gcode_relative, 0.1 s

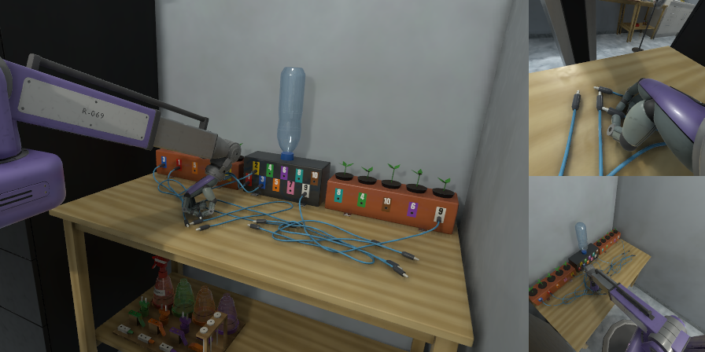R 534 -143 -1, -30 -32 -90, -58 81 -10, 0, tips 17 36 104, 20 56 101, 7 34 81, -8 30 74, -17 31 65. Base. Camera -300 -668 444, 89 35 -30, 38 -92 5

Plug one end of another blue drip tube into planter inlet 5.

G91 G1 X-7.9 Y3.2 Z1.8 A0.5 B-1.8 C-5.8 S0.2
M100 (thumb) -0.1 -2.1 2.2
M100 (index) -0.6 2.0 3.8
M100 (middle) 0.0 -0.1 -1.1
M100 (ring) 0.1 -0.5 -1.7
M100 (little) 0.3 -0.3 -1.3
